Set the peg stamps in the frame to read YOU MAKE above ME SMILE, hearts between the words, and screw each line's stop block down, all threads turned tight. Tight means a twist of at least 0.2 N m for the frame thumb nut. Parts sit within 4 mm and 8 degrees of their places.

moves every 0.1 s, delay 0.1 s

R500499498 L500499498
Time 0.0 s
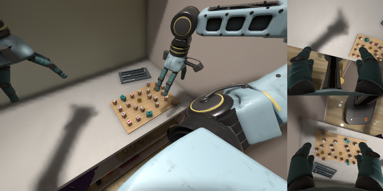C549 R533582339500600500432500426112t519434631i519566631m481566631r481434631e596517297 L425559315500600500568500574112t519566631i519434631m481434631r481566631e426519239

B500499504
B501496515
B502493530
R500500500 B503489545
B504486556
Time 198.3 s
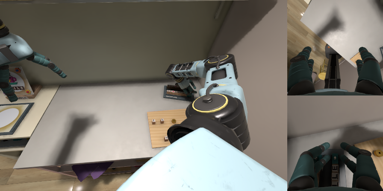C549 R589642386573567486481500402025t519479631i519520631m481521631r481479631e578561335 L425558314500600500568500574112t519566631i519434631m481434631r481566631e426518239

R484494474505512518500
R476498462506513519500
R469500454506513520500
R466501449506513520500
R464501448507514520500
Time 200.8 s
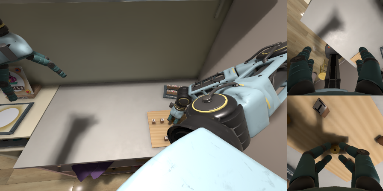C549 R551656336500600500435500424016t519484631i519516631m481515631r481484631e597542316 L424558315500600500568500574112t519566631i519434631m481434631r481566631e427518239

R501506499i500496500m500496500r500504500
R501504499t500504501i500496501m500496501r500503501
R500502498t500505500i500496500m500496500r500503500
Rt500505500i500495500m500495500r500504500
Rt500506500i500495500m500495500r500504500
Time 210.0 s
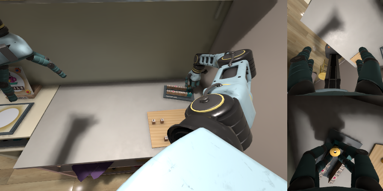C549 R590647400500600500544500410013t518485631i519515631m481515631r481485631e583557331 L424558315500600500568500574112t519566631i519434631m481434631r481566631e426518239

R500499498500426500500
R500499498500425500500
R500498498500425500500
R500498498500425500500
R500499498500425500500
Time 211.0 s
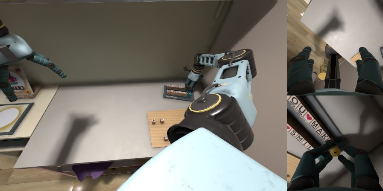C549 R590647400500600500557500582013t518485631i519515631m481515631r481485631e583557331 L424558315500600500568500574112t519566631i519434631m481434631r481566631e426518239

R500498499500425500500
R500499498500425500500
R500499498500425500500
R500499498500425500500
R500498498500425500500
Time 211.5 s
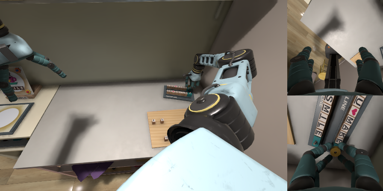C549 R590647400500600500458500591013t518485631i519515631m481515631r481485631e583557331 L424558315500600500568500574112t519566631i519434631m481434631r481566631e426518239

R500499498500425500500
R500499498500426500500
R500499498500426500500
R500499499500425500500
R500499499500425500500
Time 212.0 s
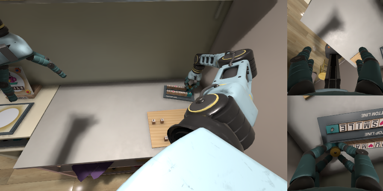C549 R590647400500600500400500509013t518485631i519515631m481515631r481485631e583557331 L424558315500600500568500574112t519566631i519434631m481434631r481566631e426518239

R500499498500425500500
R500499498500425500500
R499498498500425500500
R499498498500429500500t500505500i500495500m500495500r500505500
R500499498500447500500
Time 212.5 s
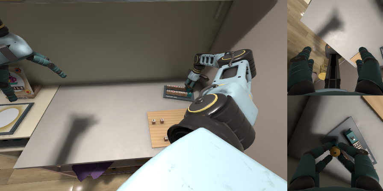C549 R590647400500600500442499418013t518485631i519515631m481514631r481485631e583557331 L424558315500600500568500574112t519566631i519434631m481434631r481566631e426518239

R500500498500468500500t500505500i500495500m500495500r500505500
R500500498501487500500t500505500i500495500m500495500r500505500
R500500498501501500500t500505500i500495500m500495500r500505500
R500499498500524500500t500505500i500495500m500495500r500501500
R500499498500547500500t500502499i500497498m500496498r500504498
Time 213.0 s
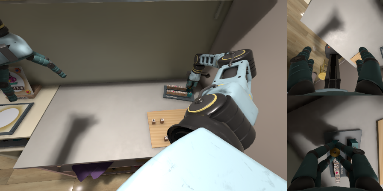C549 R590647400500600500472500404000t518493631i519507631m481508631r481491632e583557331 L424558315500600500568500574112t519566631i519434631m481434631r481566631e426518239

R500499498500563500500t500504497i500493496m500492496r500509496
R500499499500571500500t500510495i500486493m500486493r500515493
R500499498500574500500r500514494
R500498498500575500500
R500498498500575500500
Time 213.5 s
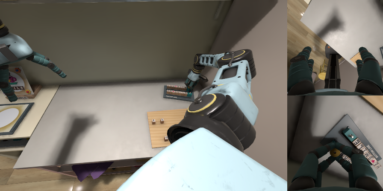C549 R590647400500600500408500461000t519494631i519505630m481506631r481495630e583557331 L424558314500600500568500574112t519566631i519434631m481434631r481566631e426518239

R500498498500575500500
R500498497500575500500
R500498497500575500500
R500498497500574500500
R500498497500574500500
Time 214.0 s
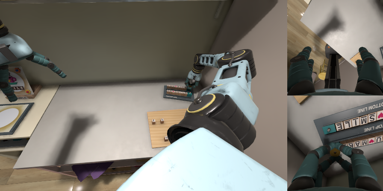C549 R590647400500600500420500560000t519494631i519506630m481505630r481497630e583557331 L424558314500600500568500574112t519566631i519434631m481434631r481566631e426518238

R500498497500575500500
R500498498500575500500
R500498498500575500500
R499498498500575500500
R499498498501575500500
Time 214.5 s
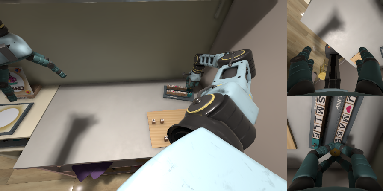C549 R590647400500600500511501599000t519494631i519506630m481505631r481497630e583557331 L424558314500600500568500574112t519566631i519434631m481434631r481566631e426518239

R500498498501575499500
R500498498500575500500
R500498498500575500500
R500498498500575500500
R500498498500575499500
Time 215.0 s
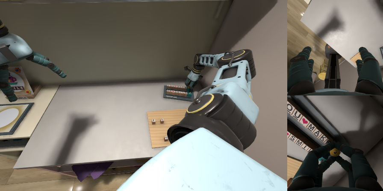C549 R590647400500600500592500540000t519494631i519506630m481505631r481497630e583557331 L424558314500600500568500574112t519566631i519434631m481434631r481566631e426518239

R500498498501575499500
R500498498501575500500
R500498498501575500500
R500498498500575500500
R500498498500575500500
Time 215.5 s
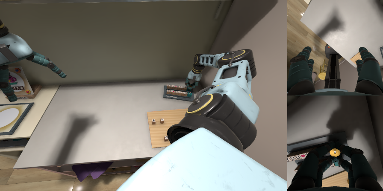C549 R590647400500600500581500441000t519494631i519505630m481505631r481497630e583557331 L424558314500600500568500574112t519566631i519434631m481434631r481566631e426518239

R500498498500571500500m500488494r500509495
R500498498500552500500t500505497i500493496m500493496r500504497
R500498498500530500500t500497499i500502499m500502499r500495500
Rt500492500i500508500m500509500r500489501
Ri500508501m500510501r500488502
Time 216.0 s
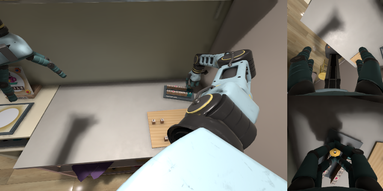C549 R590647400500600500518500402000t519492630i519507630m481506630r481495629e583557331 L424558314500600500568500574112t519566631i519434631m481434631r481566631e426518239

Rt500495501i500508501m500509501r500489502
Ri500504501m500504501r500495501
Rm500501500r500499500
Rr500501500
R500499498500488500500
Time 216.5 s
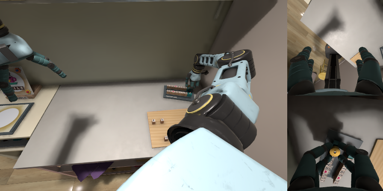C549 R590647400500600500516500401013t519486631i519515631m481515631r481485631e583558331 L424558315500600500568500574112t519566631i519434631m481434631r481566631e426518239

R500499498500466500500
R500499498500445500500
R500499498500432500500
R500498498501427500500
R500498498501426500500
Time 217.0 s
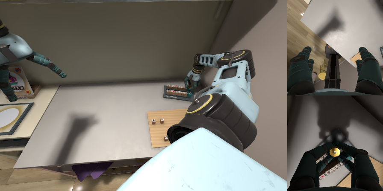C549 R590647400500600500576500435013t519486631i519515631m481515631r481485631e583558331 L424558314500600500568500574112t519566631i519434631m481434631r481566631e426518239

R500498498500426500500
R500499498500426500500
R500499498500425500500
R500499498500425500500
R500499498500425500500
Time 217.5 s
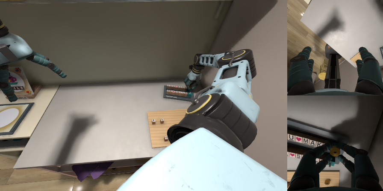C549 R590647400500600500595500532013t519486631i519515631m481515631r481485631e583557331 L424558315500600500568500574112t519566631i519434631m481434631r481566631e426518239

R500499498500425500500
R500499498500425500500
R500499498500425500500
R500499498500425500500
R500499498500425500500
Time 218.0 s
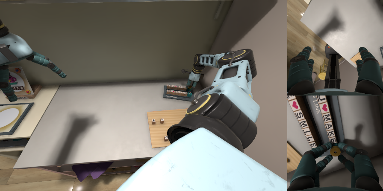C549 R590647400500600500519500598013t519486631i519515631m481515631r481485631e583557331 L424558315500600500568500574112t519566631i519434631m481434631r481566631e426518239

R500498498500425500500
R500498498500425500500
R500499498500426500500
R500499498499426500500
R499499498499425500500
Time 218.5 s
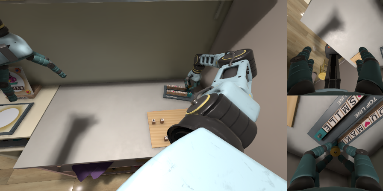C549 R590647400500600500425500566013t519486631i519515631m481515631r481485631e583557331 L424558315500600500568500574112t519566631i519434631m481434631r481566631e426518239

R499499498500425500500
R500499498500425500500
R500499498500425500500
R500498498500425500500
R500499498500425500500
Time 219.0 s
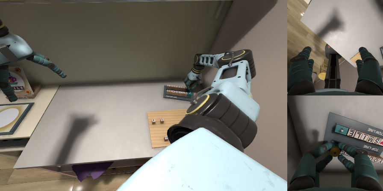C549 R590647400500600500405500468013t519486631i519515631m481515631r481485631e583557331 L424558315500600500568500574112t519566631i519434631m481434631r481566631e426518239

R500499498500425500500
R500499498500425500500
R500499498500437500500t500505500i500495500m500495500r500505500
R500499498501458500500
Rt500505500i500494500r500505500
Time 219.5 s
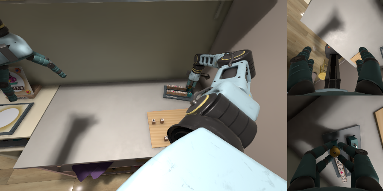C549 R590647400500600499468500405006t519489631i519512631m481512631r481489631e583558331 L424558315500600500568500574112t519566631i519434631m481434631r481566631e426518239

R500499498500493500500t500505500i500494500m500495500r500505500
R500499498500512500500t500505500i500495500m500495500r500505500
R500499498500536500500t500504500i500495500m500495500r500501500
R500499498500556500500t500502499i500497499m500498499r500503499
R500499498500568500500t500506497i500491496m500493497r500509496
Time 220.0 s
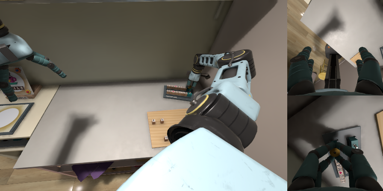C549 R590647400500600500447500415000t519493632i519507632m481507631r481492631e583558331 L424558314500600500568500574112t519566631i519434631m481434631r481566631e426518239

R500499498500572500500t500510495i500486493m500488494r500514494
R500499498500574500500i500485493m500487494r500514494
R500498498501575500500t500510496i500486493r500513494
R500498498501575500500
R500498498500575500500
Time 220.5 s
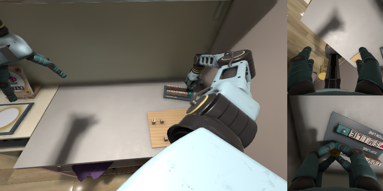C549 R590647400500600500400500501000t519494631i519505631m481507631r481495631e583557331 L424558314500600500568500574112t519566631i519434631m481434631r481566631e426518239

R500499498500575500500
R500499498500575500500
R500498498500575500500
R500498498500575500500
R500498498501575500500
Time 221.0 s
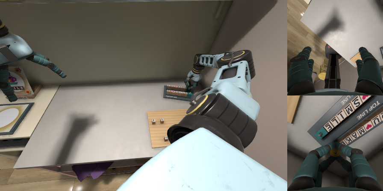C549 R590647400500600500451500587000t519494631i519505631m481507631r481495631e583558331 L424558314500600500568500574112t519566631i519434631m481434631r481566631e426518239

R500498498501575500500
R500498497501575500500
R500498497500574500500
R500498498500574500500
R500498498500575500500
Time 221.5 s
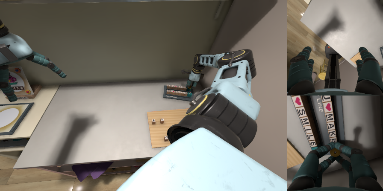C549 R590647400500600500551500586000t519494631i519505631m481507631r481495631e583557331 L424558314500600500568500574112t519566631i519434631m481434631r481566631e426518239

R500498498500575500500
R500498498500575500500
R500498498501575500500
R500498498501575499500
R500498497500575499500
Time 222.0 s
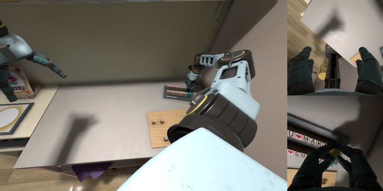C549 R590648400500600500600500499000t519494631i519505631m481507631r481495631e583558331 L424558314500600500568500574112t519566631i519434631m481434631r481566631e426518239

R500498498500575500500
R500498498500575500500
R500498498501575500500
R500498497501575500500
R500498498500562500500t499508496i500488494m500489495r500510495
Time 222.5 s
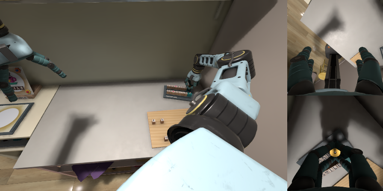C549 R590648400500600500550500413000t519494631i519505631m481507631r481495631e583557331 L424558314500600500568500574112t519566631i519434631m481434631r481566631e426518239

R500498498500541500500t499501498i500496497m500496497r500502498
Rt500494500i500506500m500505500r500494500
Rt500492500i500509500m500507500r500491500
hold
Ri500507500m500504500r500493501
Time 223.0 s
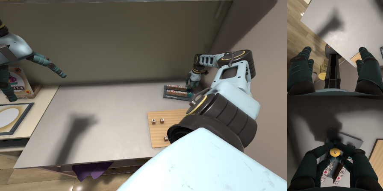C549 R590647400500600500516500401009t519487631i519512631m481512631r481488631e583558331 L424558314500600500568500574112t519566631i519434631m481434631r481566631e426518239

Ri500503500
Ri500501500r500499500
R500499498500496500500
R500499497500477500500i500499500
R500499497500455500500
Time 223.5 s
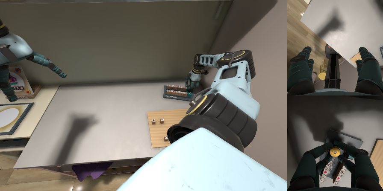C549 R590647400500600500523500403013t519486631i519515631m481514631r481485631e583558331 L424558315500600500568500574112t519566631i519434631m481434631r481566631e426518239

R500499498500438500500
R500499498500430500500
R500499498500427500500
R500499498500425500500
R500498498500425500500
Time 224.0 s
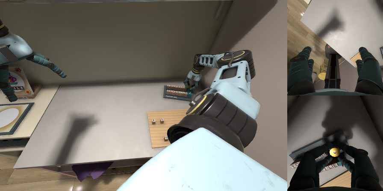C549 R590648400500600500592500460012t519486631i519514631m481514631r481485631e583558331 L424558315500600500568500574112t519566631i519434631m481434631r481566631e426518239

R500498498500425500500
R500498498500425501500
R500499498500425501500
R500499498500425500500
R500499498500425500500
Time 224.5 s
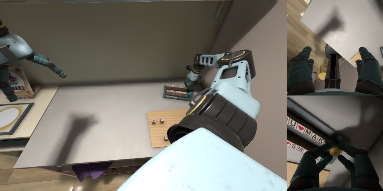C549 R590647400500600500580500560012t519486631i519514631m481514631r481485631e583558331 L424558315500600500568500574112t519566631i519434631m481434631r481566631e426518239

R500499498500425500500
R500499498500425500500
R500499498500425500500
R500498498500425500500
R500498498500426500500
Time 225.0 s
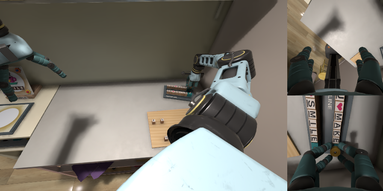C549 R590648400500600500488500599012t519486631i519514631m481514631r481485631e583558331 L424558315500600500568500574112t519566631i519434631m481434631r481566631e426518239

R500498498500426500500
R500499498500425500500
R500499497500425500500
R500499497500425500500
R500499498500425500500
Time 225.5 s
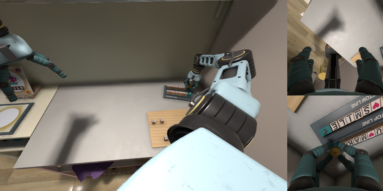C549 R590647400500600500408500540012t519486631i519514631m481514631r481485631e583557331 L424558315500600500568500574112t519566631i519434631m481434631r481566631e426518239

R500499498500425500500
R499499498500425500500
R499498498500425500500
R500498498500425500500
R500498498500425500500
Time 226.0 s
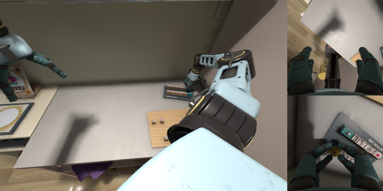C549 R590647400500600500419500441012t519486631i519514631m481514631r481485631e583558331 L424558315500600500568500574112t519566631i519434631m481434631r481566631e426518239

R500499498500429500500t500505500i500495500m500496500r500504500
R500499498500447500500
R500500498501468500500t500505500i500495500m500496500r500504500
R500500498501487500500t500505500i500495500m500496500r500504500
R500499498501501500500t500505500i500495500m500496500r500504500
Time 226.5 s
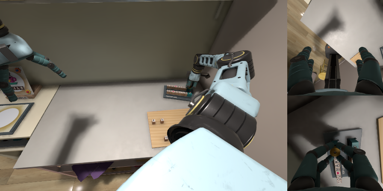C549 R590648400500600500474500403001t519492631i519509631m481510631r481490631e583558331 L424558314500600500568500574112t519566631i519434631m481434631r481566631e426518239

R500499497500524500500t500504500i500495500m500496500r500504500
R500499497500547500500m500496500r500504500
R500499498500563500500t500504498i500495498m500497499r500503499
R500499498500571500500t500508496i500490495m500492496r500508496
R500498498500574500500t500511495i500486493m500487494r500512494
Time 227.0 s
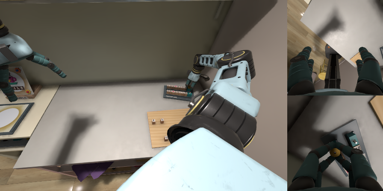C549 R590648400500600500424500435000t519494632i519506631m481507631r481494631e583558331 L424558315500600500568500574112t519566631i519434631m481434631r481566631e426518239

R500498498500575500500i500486493m500487494r500512494
R500498498500575500500
R500498498500575500500
R500498497500574500500
R500498497500574500500
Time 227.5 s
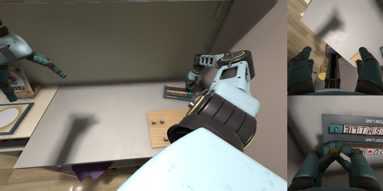C549 R590648400500600500405500532000t519495631i519506631m481506631r481495630e583558331 L424558314500600500568500574112t519566631i519434631m481434631r481566631e426518239

R500498498500575500500
R500498498500575500500
R500498498501575500500
R500498497501575500500
R500498497501575500500
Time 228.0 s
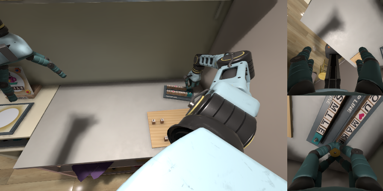C549 R590648400500600500480500598000t519495631i519506631m481506631r481495630e583558331 L424558314500600500568500574112t519566631i519434631m481434631r481566631e426518239

R500498498500575500500
R500498498500575500500
R500498498500574500500
R500498498500574500500
R500498498500575500500
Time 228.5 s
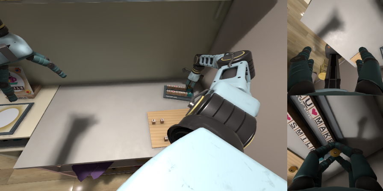C549 R590648400500600500575500567000t519495631i519506631m481506631r481495630e583558331 L424558314500600500568500574112t519566631i519434631m481434631r481566631e426518239

R500498498500575500500
R500498497501575499500
R500498497501575499500
R500498497500575499500
R500498498500575500500
